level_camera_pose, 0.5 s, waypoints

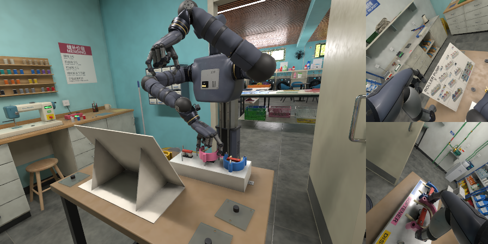R 91 304 676, 0 100 0, 86 0 -51, 77, tips 15 2 125, 23 94 126, 6 93 125, -10 43 56, -22 41 51. L -64 -25 616, 0 100 0, 88 0 48, 41, tips 15 -8 117, 15 -85 119, 6 -43 74, -10 -40 66, -21 -39 59. Base. Camera 415, -2 25 97, 100 7 0
R523576419500600500586500449077t500500500i500500500m500500500r500500500l500500500 L484494404500600500588500548041t500500500i500500500m500500500r500500500l500500500 B500500500

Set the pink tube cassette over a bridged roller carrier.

R523577419500600500586500449062t500517500i500493501m500491499l501499501 Lm500500499
